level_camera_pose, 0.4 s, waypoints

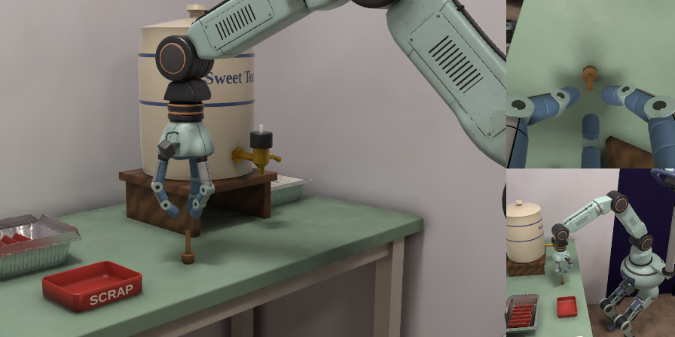R -111 284 1133, 0 100 0, -71 0 70, 25, tips 0 -21 147, 18 10 147, -18 10 146. Base. Camera 1202, 0 19 98, 100 0 0
R472571533500600500429500570025t500500500i500500500m500500500 B500500500

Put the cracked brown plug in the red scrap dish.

R472572533500600500429499570026
